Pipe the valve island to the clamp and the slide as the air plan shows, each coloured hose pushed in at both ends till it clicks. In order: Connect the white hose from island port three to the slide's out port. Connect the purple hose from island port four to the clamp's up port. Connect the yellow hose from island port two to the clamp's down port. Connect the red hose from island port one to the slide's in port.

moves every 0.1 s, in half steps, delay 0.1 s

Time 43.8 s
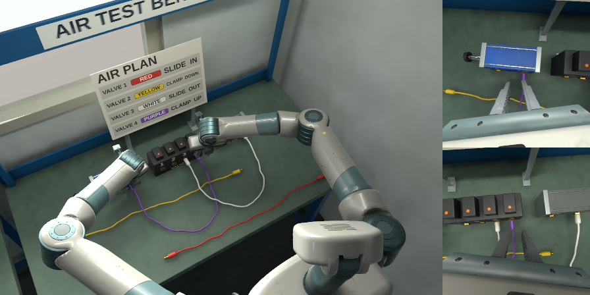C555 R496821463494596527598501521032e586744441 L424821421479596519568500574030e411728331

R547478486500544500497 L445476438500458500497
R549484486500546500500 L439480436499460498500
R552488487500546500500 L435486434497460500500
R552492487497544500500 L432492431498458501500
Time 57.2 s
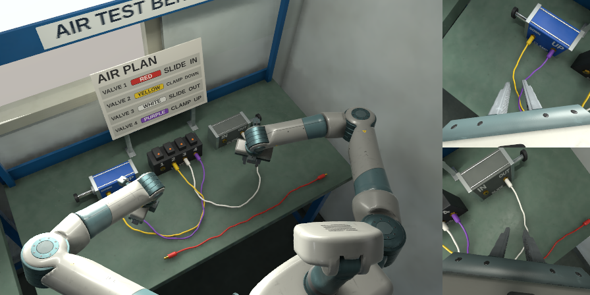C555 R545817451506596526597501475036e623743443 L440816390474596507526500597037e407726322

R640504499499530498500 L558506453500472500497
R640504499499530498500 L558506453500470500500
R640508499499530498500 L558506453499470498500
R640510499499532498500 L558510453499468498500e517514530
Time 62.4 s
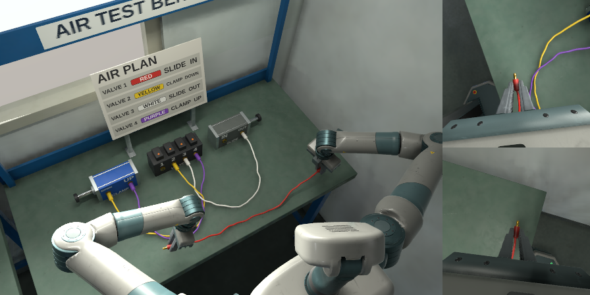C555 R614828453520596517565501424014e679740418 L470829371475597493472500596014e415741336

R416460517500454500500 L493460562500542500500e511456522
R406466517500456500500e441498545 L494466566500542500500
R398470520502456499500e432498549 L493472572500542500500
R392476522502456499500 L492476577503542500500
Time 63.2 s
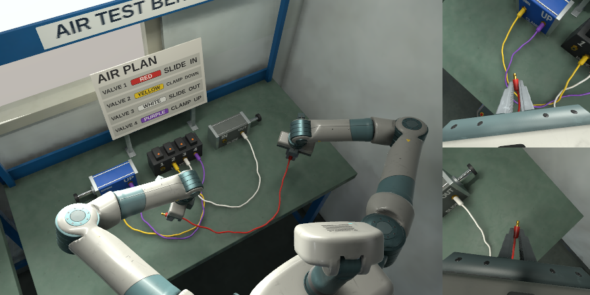C555 R578818461508596526596500472014e655740434 L467818398474596506526501596014e420729344

R380500528503456500500 L492502587500544500500
R381504527503456500500 L489508587502542499500
R385510529501456502500 L488512585503542500500
R388516527501454502500 L488516583503542500500
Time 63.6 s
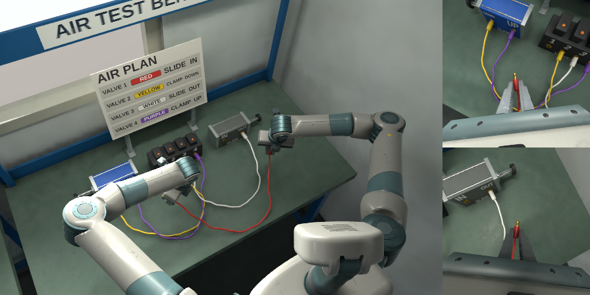C555 R557819467501596527600499499014e639742440 L466819414477596513550501586014e424729348

R396520526501454502500e415506520 L489520580503542500500
R403524526501454502500e422510515 L488526575503542500500
R411528527501456502500e431512511 L489530570503542500500
R420534526501456502500 L489534563503542500500
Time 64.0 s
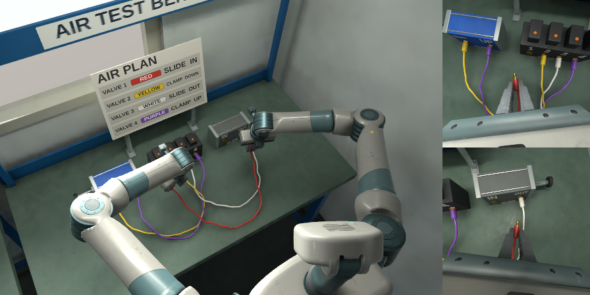C555 R539823472493596526596500527014e625743442 L464823428481596519571501571014e427732352

R436534521503460500500 L489534553503538500500
R451532518503466500500 L492534540503532500500
R466530517501478502500 L491530531503520500500
R476528515501490502500 L492528523500510500500
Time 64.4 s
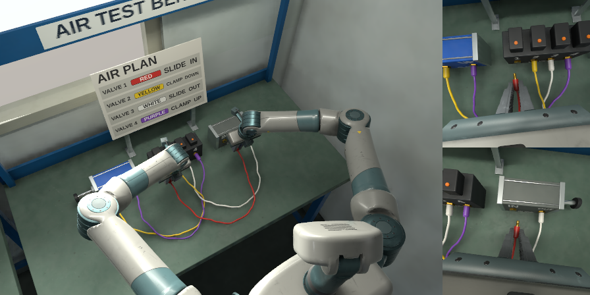C555 R528829476487596524587499549014e618746443 L462830438485596523585500553014e429736354

R485522511 L493524515
R492516506 L496516508
R495508504 L498508504
hold
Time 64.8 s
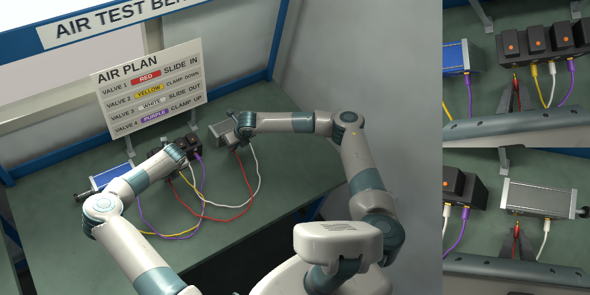C555 R525833479486596524586500551014e615748443 L461834441486596523586500551014e431739355

hold
R500498497
hold
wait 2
L499498498
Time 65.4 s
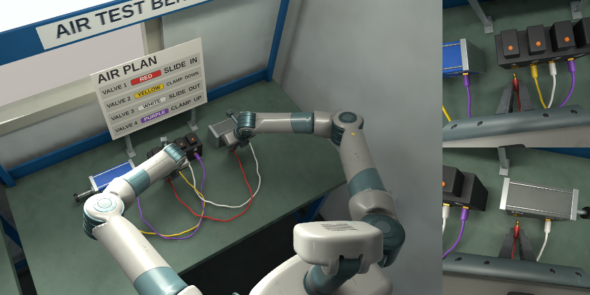C555 R525834479486596524586500551014e615749443 L461834441486596523586500551014e431739355

R496498495 L500496503
R491498494 L500496507502500499500
R490498497 L500496510
R493498500 L497498510
R495496504 L496498508
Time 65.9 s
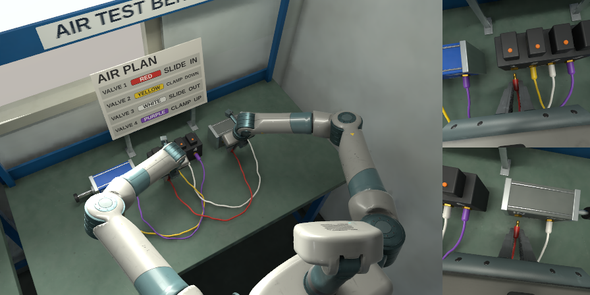C555 R524834479486596524586500551014e614749443 L461834443486596524586500551014e432739356

R495496506 L496498508
R493496507 L494496509
R493498507 L494498509
R493498507 L493498507
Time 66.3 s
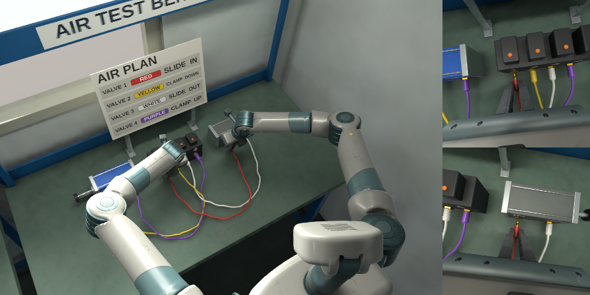C555 R523834480486596524586500551014e613749443 L460834444486596524586500551014e433739356

R493498507 L493498507
R493498507 L493498510
R494498509 L491498511
R494496509 L489498513
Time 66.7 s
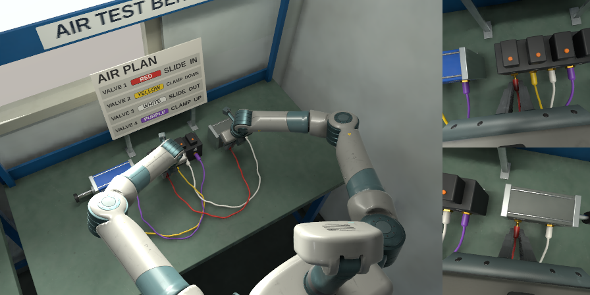C555 R522834482486596524586500551014e611749443 L459834446486596524586500551014e434740357

R493498510 L489498513
R492498513 L489498515
R492498513 L487498517504500502500
R491498514 L489498513
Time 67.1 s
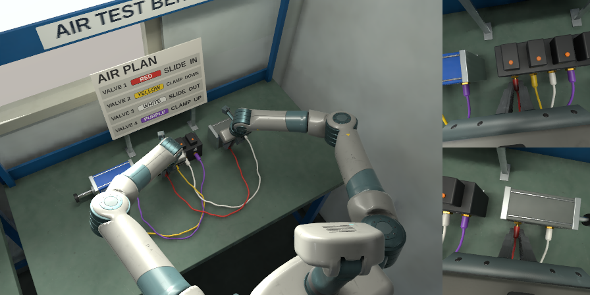C555 R521834483486596524586500551014e609749443 L458834447487596523586500551014e435740358

R491498514 L494498505
R491498514 L498498501
R494498509 L497498500
R498498501
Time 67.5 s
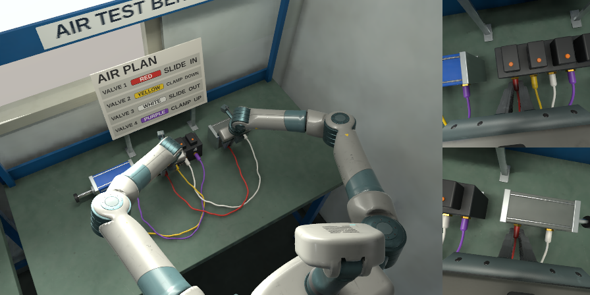C555 R520834484487596523586500551014e608749443 L458834448486596524586500551014e435740358

R502498499
hold
hold
hold
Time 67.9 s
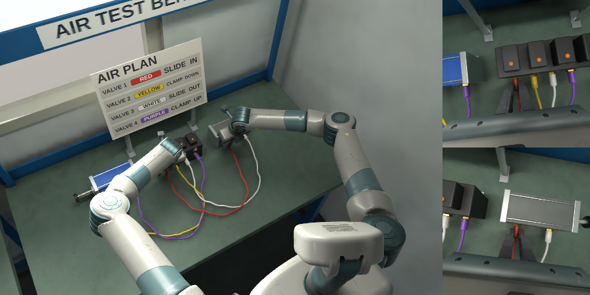C555 R520834484486596524586500551014e609749443 L458834448486596524586500551014e434740358

L500498497500500500500
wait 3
R499498498500500500516 L500498497500500500516
hold
hold
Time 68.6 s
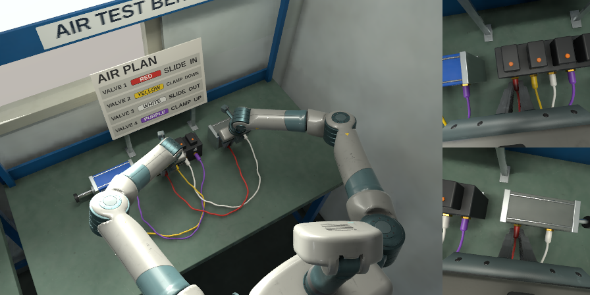C555 R520834484486596524586500551030e609749443 L458834448486596524586500551028e434740358

hold
R501490494 L499490496
R506472491 L501472492
R510448483500500500522 L505448486501500502522
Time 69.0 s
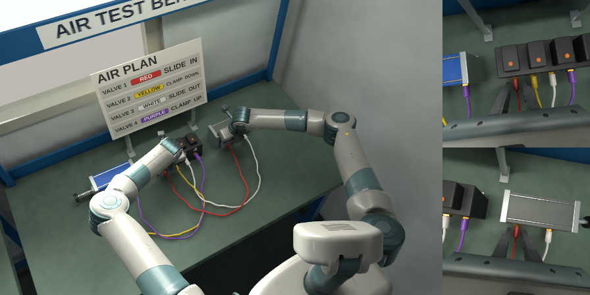C555 R520834484486596524586500551030e609749443 L458833448486596524586500551030e434740358

R516422474 L512422476500500500500
R520406466499500498530 L518406467500500500523
R522398459 L522398459499500498500
R524398455499500498515 L524400455499500498514
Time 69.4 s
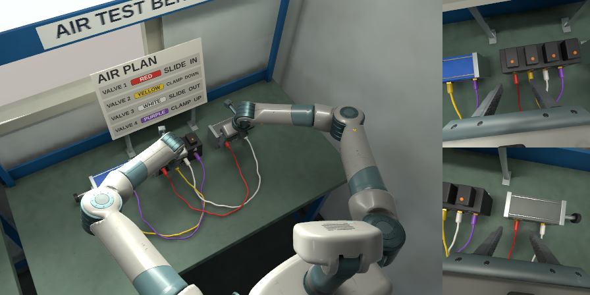C555 R523820480486596524586500551075e614743444 L460820444486596524586500551075e431733356

R526402451 L526402451
R526406451497500500500 L526408451497500500500
R524420455 L526420454
R522436462496500498500 L522436462496500498500
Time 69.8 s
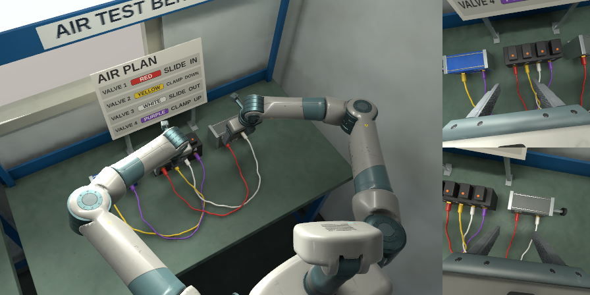C555 R528802471486596523586500551090e622733444 L465802435486596524586500551090e426720350

R514458472 L514456472
R509472481 L509474481
hold
L501494494
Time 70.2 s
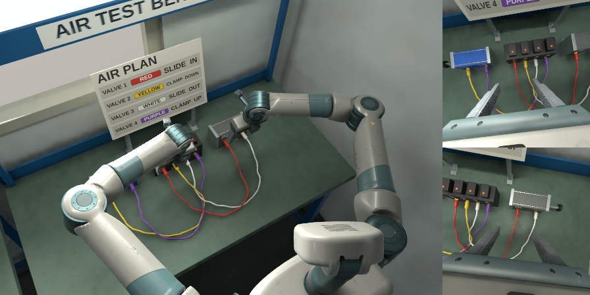C555 R530796468487597522586500551090e624730444 L467796431487597523586500551090e425716349

hold
hold
hold
hold
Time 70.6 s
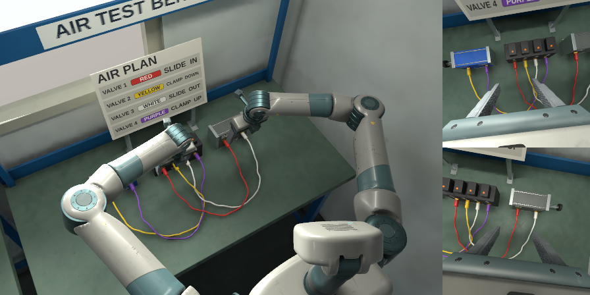C555 R530796467487597522586500551090e624730444 L467796431487597522586500551090e425716349

hold
hold
hold
hold
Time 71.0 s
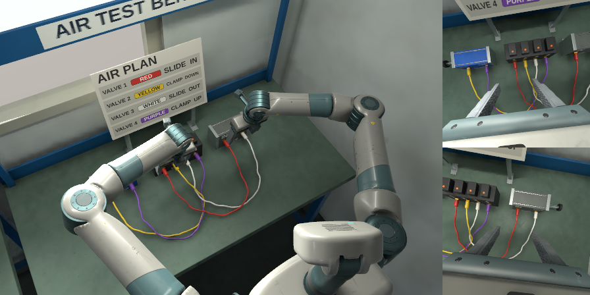C555 R530796467487597522586500551090e624730444 L467796431487597522586500551090e425716349

hold
hold
hold
hold
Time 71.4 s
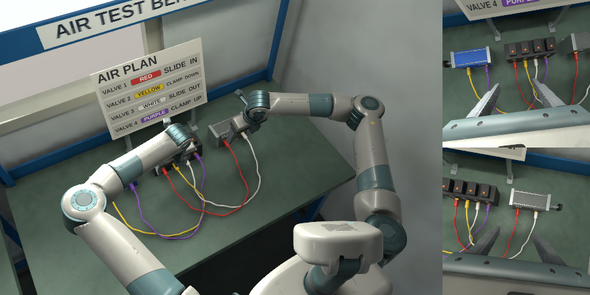C555 R530796467487597522586500551090e624730444 L467796431487597522586500551090e425716349

done
